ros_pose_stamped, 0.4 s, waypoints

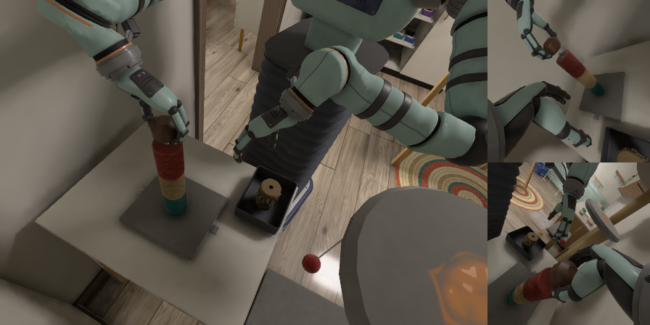R 574 -55 330, 0 0 -100, -23 97 0, 45, tips 13 10 104, 18 68 105, 3 67 106. L 448 69 273, 0 0 -100, -92 40 0, 72, tips 13 4 104, 18 -81 105, 3 -81 105. Base. Camera 766 217 672, -54 -28 -79, -62 77 15
right_pose: {position: {x: 0.5745, y: -0.0546, z: 0.3301}, orientation: {x: 0.115, y: -0.993, z: 0.001, w: 0.000}}
right_gripper: {position: 0.0446}
right_thumb: {thumb_x: 0.0133, thumb_y: 0.0102, thumb_z: 0.1044}
right_index: {index_x: 0.0180, index_y: 0.0678, index_z: 0.1050}
right_middle: {middle_x: 0.0034, middle_y: 0.0670, middle_z: 0.1055}
left_pose: {position: {x: 0.4478, y: 0.0695, z: 0.2727}, orientation: {x: 0.546, y: -0.838, z: 0.000, w: 0.001}}
left_gripper: {position: 0.0724}
left_thumb: {thumb_x: 0.0127, thumb_y: 0.0036, thumb_z: 0.1045}
left_index: {index_x: 0.0180, index_y: -0.0815, index_z: 0.1052}
left_middle: {middle_x: 0.0031, middle_y: -0.0814, middle_z: 0.1055}
base: {forward: 0.0000, left: 0.0000, turn_left: 0.000}

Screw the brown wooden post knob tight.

right_pose: {position: {x: 0.5747, y: -0.0563, z: 0.3299}, orientation: {x: 0.116, y: -0.993, z: 0.002, w: 0.000}}
right_gripper: {position: 0.0294}
right_thumb: {thumb_x: 0.0138, thumb_y: 0.0242, thumb_z: 0.1025}
right_index: {index_x: 0.0175, index_y: 0.0588, index_z: 0.1039}
right_middle: {middle_x: 0.0041, middle_y: 0.0630, middle_z: 0.1054}
left_pose: {position: {x: 0.4485, y: 0.0680, z: 0.2723}, orientation: {x: 0.546, y: -0.838, z: 0.000, w: 0.001}}
left_gripper: {position: 0.0725}
left_thumb: {thumb_x: 0.0131, thumb_y: 0.0036, thumb_z: 0.1045}
left_index: {index_x: 0.0180, index_y: -0.0816, index_z: 0.1052}
left_middle: {middle_x: 0.0031, middle_y: -0.0816, middle_z: 0.1055}
base: {forward: 0.0001, left: -0.0001, turn_left: 0.000}
